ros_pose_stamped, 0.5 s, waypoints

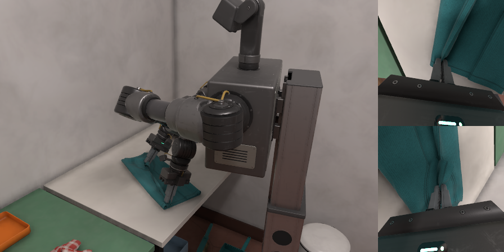R 500 -193 28, 40 47 -79, 50 61 62, 4. L 306 41 26, 21 27 -94, -58 -74 -34, 4. Base. Camera -73 954 764, 28 -87 -40, -95 -31 1
right_pose: {position: {x: 0.5004, y: -0.1931, z: 0.0282}, orientation: {x: 0.320, y: 0.890, z: 0.306, w: 0.112}}
right_gripper: {position: 0.0045}
left_pose: {position: {x: 0.3057, y: 0.0415, z: 0.0265}, orientation: {x: -0.931, y: 0.322, z: -0.055, w: 0.164}}
left_gripper: {position: 0.0039}
base: {forward: 0.0000, left: 0.0000, turn_left: 0.000}

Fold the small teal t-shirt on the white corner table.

right_pose: {position: {x: 0.4945, y: -0.2014, z: 0.0388}, orientation: {x: 0.302, y: 0.903, z: 0.289, w: 0.096}}
right_gripper: {position: 0.0419}
left_pose: {position: {x: 0.3022, y: 0.0365, z: 0.0300}, orientation: {x: -0.939, y: 0.325, z: -0.037, w: 0.106}}
left_gripper: {position: 0.0422}
